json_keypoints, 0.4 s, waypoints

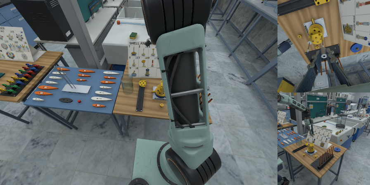R 537 30 262, 0 -34 -94, 100 0 0, 17. Base. Camera -8 144 704, 58 7 -81, 12 -99 0
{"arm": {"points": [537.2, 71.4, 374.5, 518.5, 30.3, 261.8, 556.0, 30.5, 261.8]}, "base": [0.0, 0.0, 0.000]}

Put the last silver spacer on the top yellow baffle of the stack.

{"arm": {"points": [538.2, 71.5, 368.2, 523.9, 30.5, 255.4, 552.6, 30.6, 255.4]}}
